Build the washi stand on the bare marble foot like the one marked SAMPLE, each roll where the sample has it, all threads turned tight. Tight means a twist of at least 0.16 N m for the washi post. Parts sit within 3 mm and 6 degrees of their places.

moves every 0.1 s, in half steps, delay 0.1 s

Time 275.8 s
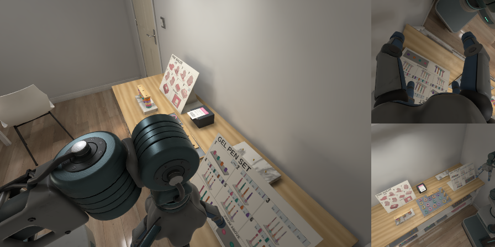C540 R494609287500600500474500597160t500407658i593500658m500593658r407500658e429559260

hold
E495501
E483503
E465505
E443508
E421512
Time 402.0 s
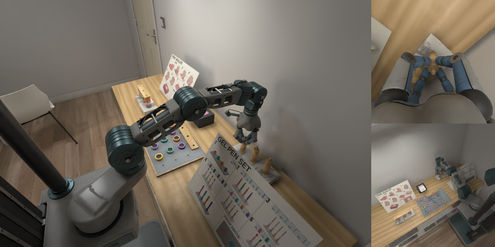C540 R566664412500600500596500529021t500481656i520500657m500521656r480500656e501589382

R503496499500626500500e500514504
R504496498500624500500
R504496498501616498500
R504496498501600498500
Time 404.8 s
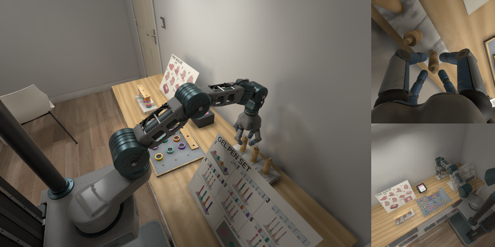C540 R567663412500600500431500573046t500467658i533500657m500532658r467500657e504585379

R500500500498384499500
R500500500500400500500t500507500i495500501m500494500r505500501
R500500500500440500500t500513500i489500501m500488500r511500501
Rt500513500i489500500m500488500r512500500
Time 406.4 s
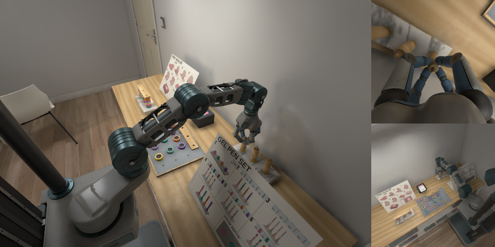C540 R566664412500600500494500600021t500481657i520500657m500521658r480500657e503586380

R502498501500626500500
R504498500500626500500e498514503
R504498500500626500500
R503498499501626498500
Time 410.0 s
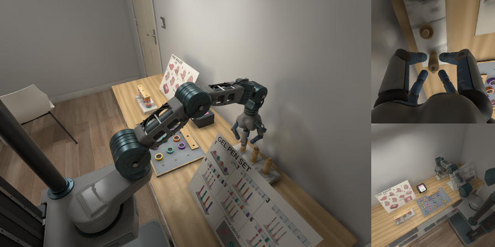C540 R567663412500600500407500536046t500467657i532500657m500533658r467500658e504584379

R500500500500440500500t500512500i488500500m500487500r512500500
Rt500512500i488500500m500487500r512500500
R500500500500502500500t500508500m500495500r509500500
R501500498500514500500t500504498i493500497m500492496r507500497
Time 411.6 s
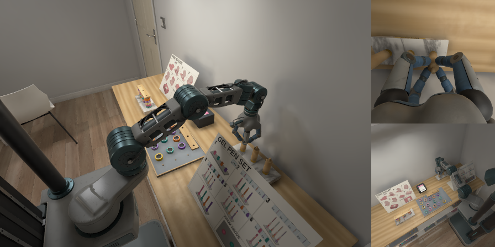C540 R566664412500600500527500596021t500480656i520500656m500520657r480500656e502587381

R503496499501626498500
R503496499501626498500e495512504
R503496499502626501500
R503496499500626500500
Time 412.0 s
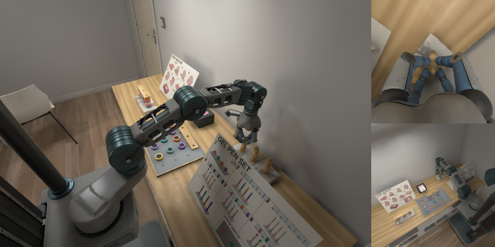C540 R566664412500600500592500539021t500480656i520500656m500520657r480500656e501589382

R503496499501624498500
R503496499501624498500e496510502
R503496499501614498500
R503496499500598500500
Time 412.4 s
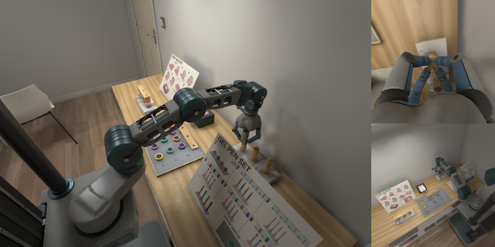C540 R566664412500600500582500443021t500480656i520500656m500520657r480500656e501591382

R501496498500560500500
R501496498500524500500
hold
hold
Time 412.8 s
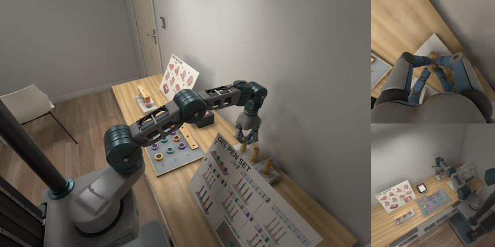C540 R566664412500600499548500412021t500480656i520500656m500520657r480500656e501592383

R501496498501496498500t500510495i483500491m500481490r518500490
R501494498501488498500t500504498i494500497m500493497r506500497
R501494498500458500500t500499500i501500500m500501500r499500500
R501496498500424500500t500497500i503500500m500503500r497500500e503500499
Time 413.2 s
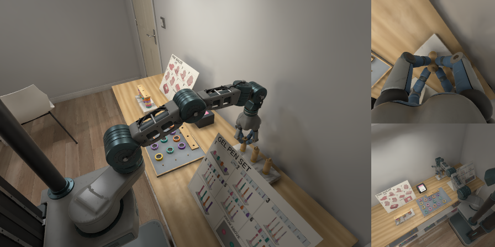C540 R566664412500600500550500414022t500480656i520500656m500521657r479500657e500592383

R501496498500396500500t500495500i505500500m500505500r495500500
R500498500500380500500t500490500i511500500m500510500r490500500
R500502500499376502500t500490501i509500501
R500502500499374502500t500494501r494500500
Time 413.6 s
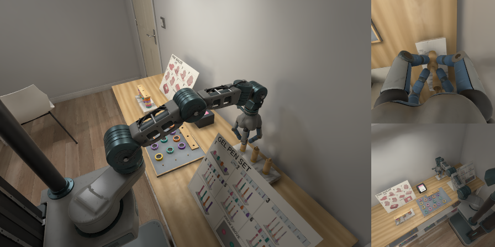C540 R566663412500600500588500453030t500475656i524500656m500524657r475500657e501591382

R500500500500374500500e501494498
R498500499500374500500
R498500499498376499500i501500500
R499500502498374499500
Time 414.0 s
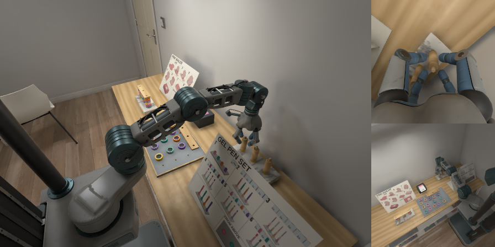C540 R567663412500600500592500540045t500467657i532500657m500532657r468500657e502589381

R500500500500374500500
R500498500500376500500e503494495
R501500498500388500500
R499500502500404500500t500505500i494500500m500495500r505500500
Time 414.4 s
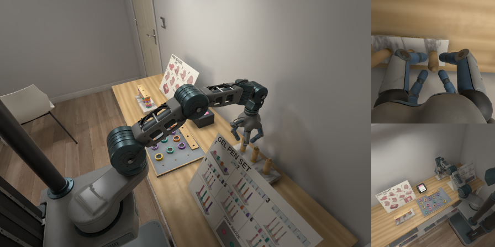C540 R567663412500600500526500597045t500467657i532500657m500532657r468500657e503586380

R500498500500442500500t500511500i488500500m500489500r511500500
Rt500511500m500489500
R500500500500502500500t500511500i489500500m500489500r511500500
R500502500500514500500t500502499i496500498m500496499r503500499
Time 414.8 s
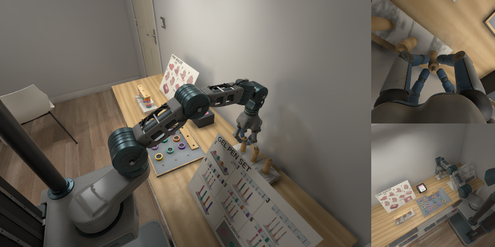C540 R567663412500600500471500596032t500474657i525500657m500526657r474500657e503586380

R500502500500542500500t500506496i487500493m500489494r510500495
R500502500500576500500t500513492i477500486m500478487r519500488
R500500500500604500500t500515492i475500486m500476486r522500487
R500498500500618500500t500516491i474500484m500475485r523500486e493514508
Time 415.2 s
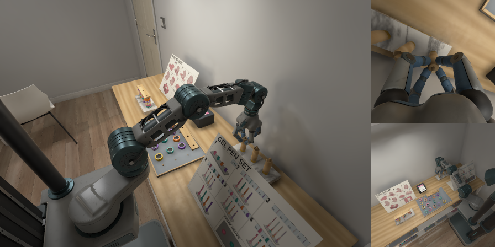C540 R566664412500600500499500600022t500480656i521500657m500521656r480500656e503586380

R502498501500624500500i473500483m500474484r524500485
R502498501500624500500
R503498499500624500500
R503498499500626500500
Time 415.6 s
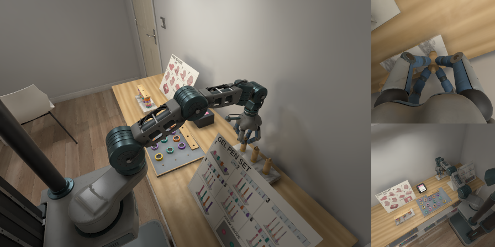C540 R566664412500600500575500566021t500480656i520500656m500520656r480500655e502589381

R502498501501626498500e494512506
R503498499501626498500
R503498499501626498500
R503498499500624500500
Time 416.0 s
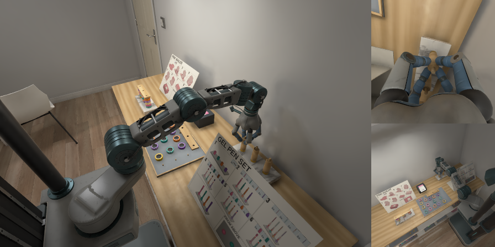C540 R566664412500600500599500483021t500480656i520500656m500520656r480500655e501591382

R503498499500614500500
R503498499500598500500e499512502
R500498500501560498500
R500498500501526498500t500517491i475500485m500476485r525500485
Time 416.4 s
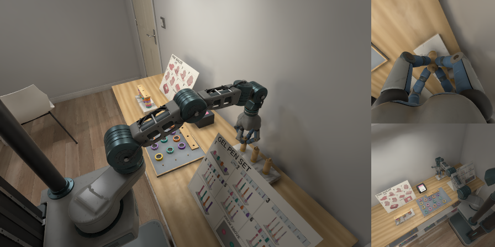C540 R566664412500600499557500418021t500479656i520500656m500519655r480500656e501592383

hold
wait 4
R501496498
hold
hold
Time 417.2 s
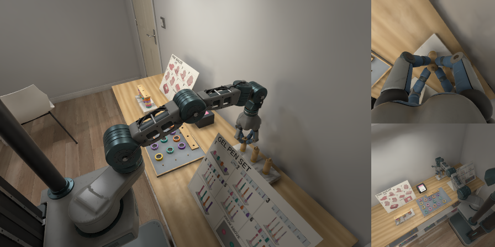C540 R566664412500600500549500413021t500479656i520500656m500519655r480500656e501592383

R501496498500502500500t500509496i487499493m500487493r513499493
Rt500501500i499500500m500501500r499500500
R500488500t500498500i502500500m500502500r498500500
R500476500t500496500i504500500m500504500r496500500
R500456500t500491500i510500500m500510500r491500500
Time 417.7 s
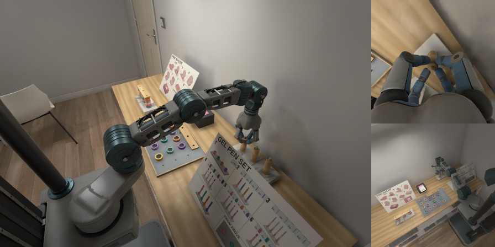C540 R567662412500600500549500413026t500477656i522500656m500521656r477500656e501592383

R497446501t500490501i511500501m500511501r490500501
R489452503500498500500t500493501
R473468507500494500500t500496501i505500501m500505501
R447484516499490502500m500503501r498500501
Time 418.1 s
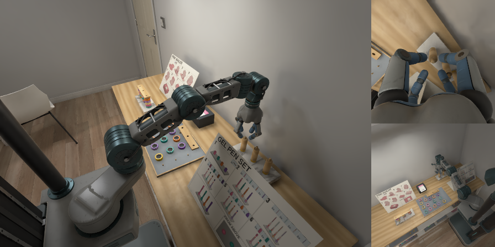C540 R565653412501600500549500413045t500467657i532500657m500532657r468500657e500588382

R424494521499486502500t500498500i502500500r498500500e427466518
R406498527500482500500i502500500m500502500r498500500
R395498530500480500500i502500500m500502500r498500500
R393500531499478502500t500499500
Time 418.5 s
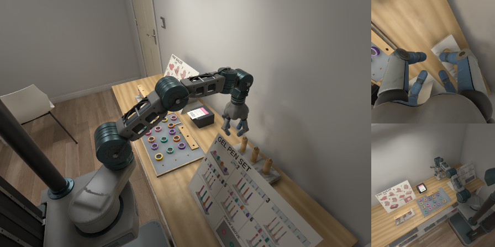C540 R549651417501600500558500419049t500465657i534500657m500534657r466500657e486581385

R393500531499478502500t500499500i501500500m500502500r499500500
R393500531500478500500i501500500r499500500
R391500530500480500500t500499500i501500500r499500500
R393500531499480502500i501500500r499500500
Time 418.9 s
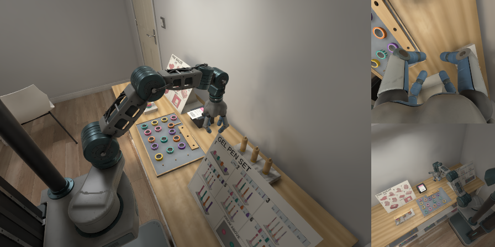C540 R530651422500600501569500428052t500464657i535500657m500536657r465500657e468572387

R394504532497480501500
R393518531497478501500
R393534531500478500500e430490506
R393554531500480500500e433500508
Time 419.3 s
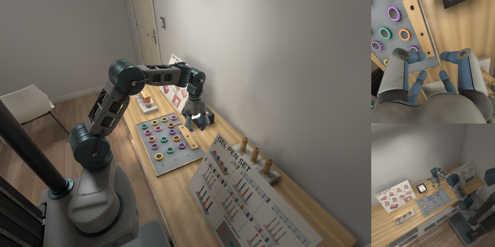C540 R507653429500600500579499439053t500464657i536500657m500536657r464500657e451566389

R395568530499480502500e443506511
R409568526499482502500e457512515
R428558521500486500500
R454538513500490500500
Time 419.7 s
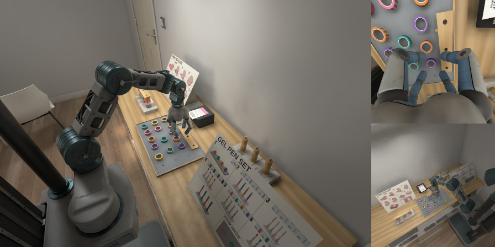C540 R484667435500600500588500452053t500464657i536500657m500536657r464500657e440567391

R475520507
R492508502
hold
hold
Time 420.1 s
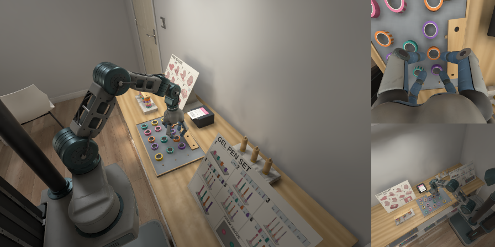C540 R480671437500600499589500455053t500464657i536500657m500536657r464500657e437568393

hold
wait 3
R501502503500496500500
R499506506502490501500
R498512512502486501500
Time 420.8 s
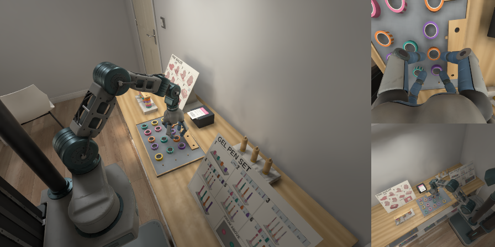C540 R479671437500600500590500456053t500464657i536500657m500536657r464500657e437568393

R498518512500486500500
R500528509500490500500
R501536503
R500542500500498500500
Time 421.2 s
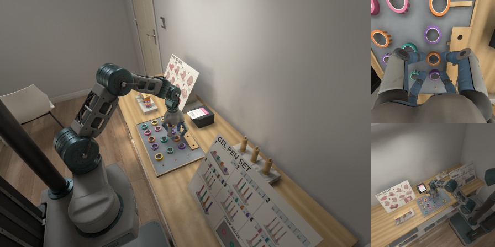C540 R479676439500600500593500464053t500464657i536500657m500536657r464500657e438570395

R500540500
R500530500
R500516500t500506500i494500500m500495500r505500500
R500506500t500501500i498500500m500499500r502500500
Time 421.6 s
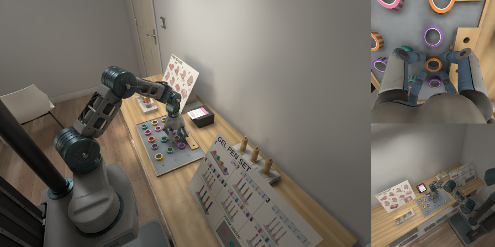C540 R479683439500600500594500465053t500464657i536500657m500536657r464500657e440574397

Rt500504499i493500498m500494498r507500498
Rt500505500i495500500m500496500r505500500
Rt500504500
Rt500504501i497500501m500498501
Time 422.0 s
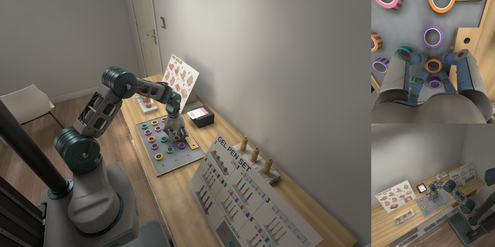C540 R479684439500600500594500465042t500470657i530500657m500531657r470500657e441574397

Rt500504500i496500500m500497500r504500500
Rm500496500r504500500
Rt500501499i498500499m500499499r502500499
Rt500504498i493500497m500495498r506500497
Rt500507497i489500495m500490496r510500495
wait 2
R500502500
hold
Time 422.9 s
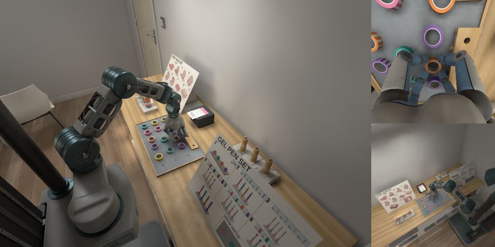C540 R479684439500600500594500465036t500473657i527500657m500528657r472500657e441574397

R500500500
hold
hold
R500490500
R499478502
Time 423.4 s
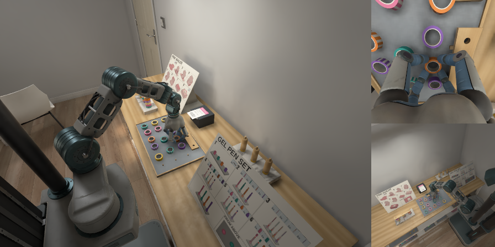C540 R479684439500600500594500465036t500473657i527500657m500528657r472500657e441574397

R495456509500504500500
R488440521500506500500
R480446539500510500500
R473466551500514500500
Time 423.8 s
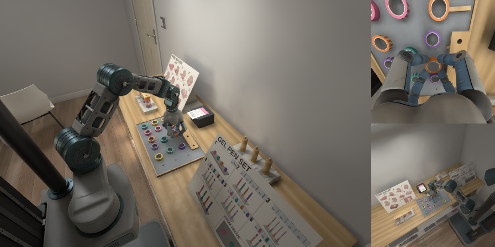C540 R478676441500600500593500462036t500473657i527500657m500528657r472500657e438571396

R477486544500512500500e486512517
R484496528500508500500
hold
R498500503
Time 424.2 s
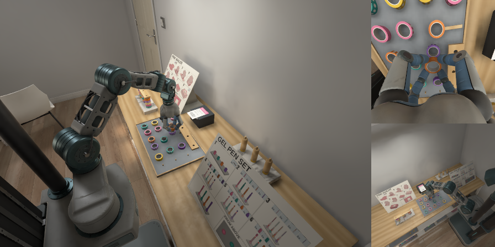C540 R473671450500600500589500455036t500473657i527500657m500528657r472500657e435572399

hold
hold
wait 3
R500502504500498500500
R498508512500496500500
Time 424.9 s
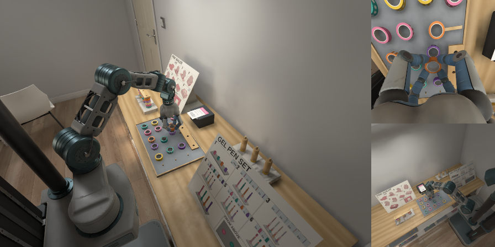C540 R473671450500600500589500455036t500473657i527500657m500528657r472500657e435572399

R495514518500494500500
R494520519500492500500
R495528513
R499534506
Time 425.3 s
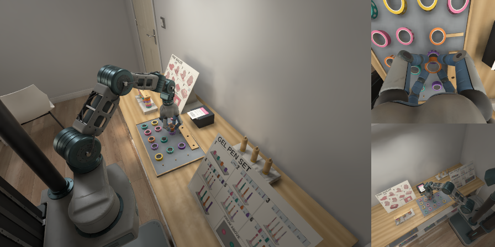C540 R472675454500600500591500459036t500473657i527500657m500528657r472500657e436574402

R500528500
R500518500t500505498i493500497m500493497r507500497
R501510498t500502499i497500499m500498499r502500499
R500504500t500499500i501500500m500501500r499500500
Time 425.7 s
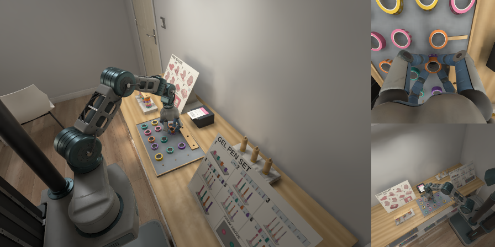C540 R472680454500600500591500459036t500473657i527500657m500528657r472500657e437577404

Rt500497500i503500500m500503500r497500500
Rt500495500i505500500m500505500r495500500
Rt500491500i508500500m500508500r492500500
Rt500493500m500505500r495500500
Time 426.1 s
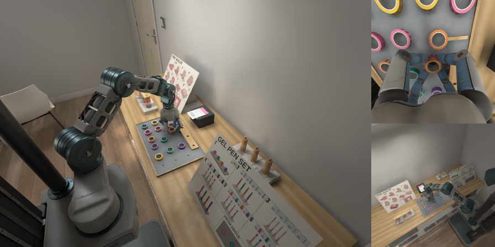C540 R472680454500600500591500459044t500469657i531500657m500532657r468500657e437577404

Rm500503501r497500501
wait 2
R501502498
R501508498
R500514500
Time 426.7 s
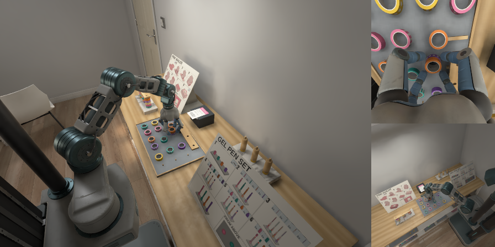C540 R472680454500600500591500459054t500463657i537500657m500536658r464500658e437577404

R500516500
R500514500t500505501i495500501m500493500r506500500
R500510500t500511501i489500501m500494500r511500500
Ri490500500m500494500r506500500
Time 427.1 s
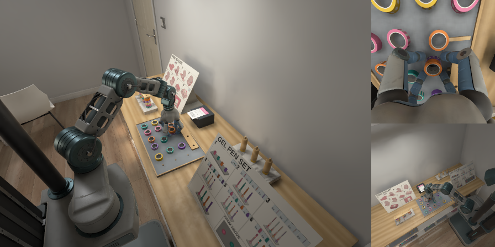C540 R472683454500600500591500459052t500464657i536500657m500535658r465500658e437578405

Ri494500500m500494500r506500500
Rt500502499i497500499m500497499r503500499
Rt500504497i493500497m500493497r508500497
Rt500507496i488500495m500489495r512500495
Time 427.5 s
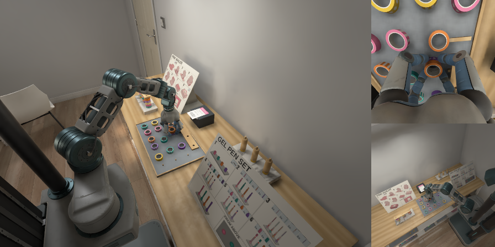C540 R472684454500600500591500459038t500472658i529500658m500530658r471500658e438579405

hold
hold
R501492498t500506498
R500480500
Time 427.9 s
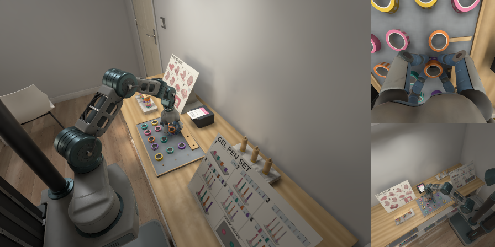C540 R472684454500600500591500459036t500473657i528500657m500528657r472500657e437579405

R497458505
R492444514
R485446535
R474462557e487510523
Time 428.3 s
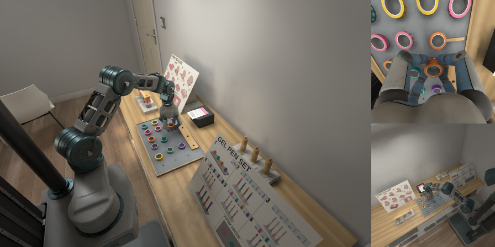C540 R471675456500600500591500459036t500473657i528500657m500528657r472500657e436575403

R465482577e488528537
R459494587e491542548
R462500582
R467500569
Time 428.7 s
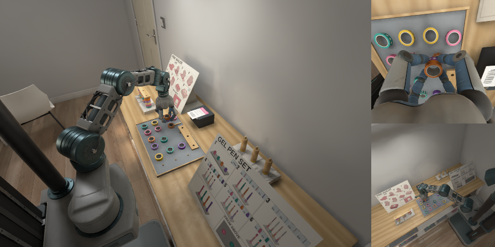C540 R463671472500600499591500459036t500473657i528500657m500528657r472500657e434580410

R480500544
R490500522
R496500507
hold
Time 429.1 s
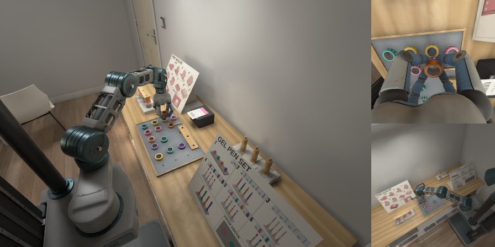C540 R460671480500600499591500459036t500473657i528500657m500528657r472500657e433586416

hold
hold
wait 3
R497502505
R494506510
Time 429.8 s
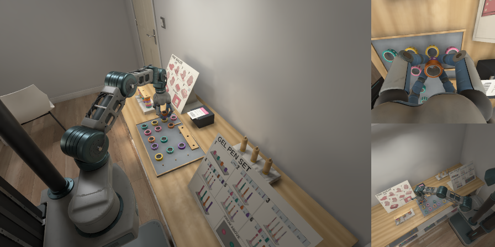C540 R460671480500600500591500459036t500473657i528500657m500528657r472500657e433586416

R491514516
R490520517
R493528512
R497534505
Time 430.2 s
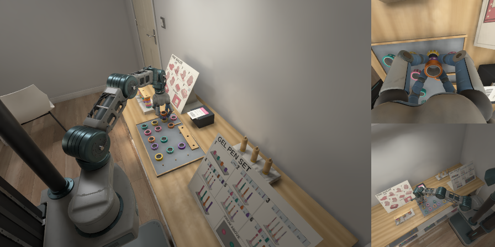C540 R458675483500600500591500459036t500473657i528500657m500528657r472500657e433589418

R500528500
R500518500t500504499i492499497m500493498r509499497
R501508498t500501500i497500499m500498499r503500499
R501504498t500499500i501500500m500501500r499500500
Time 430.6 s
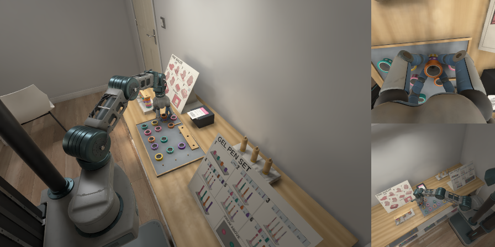C540 R457680484500600500591500459037t500473657i528500657m500529657r472500657e434592420

Rt500497500i503500500m500503500r497500500
Rt500495500i505500500m500505500r495500500
Rt500492500i509500500m500508500r492500500
Ri506500500m500505500r494500500
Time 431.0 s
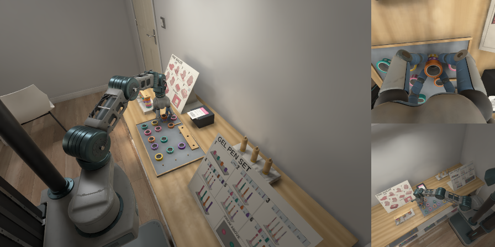C540 R457680484500600500591500459044t500469657i531500658m500532657r469500658e434592420

hold
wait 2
R500500500
R500506500
R500514500
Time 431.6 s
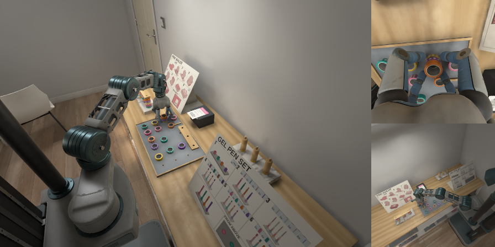C540 R457680484500600500591500459054t500463657i536500658m500536657r464500658e434592420

R500518500
R500516500t500506500i493500500m500494500r507500500
Rt500501499i497500499m500498499r503500499
R501504498500498500500t500504499i492500498m500493498r508500498
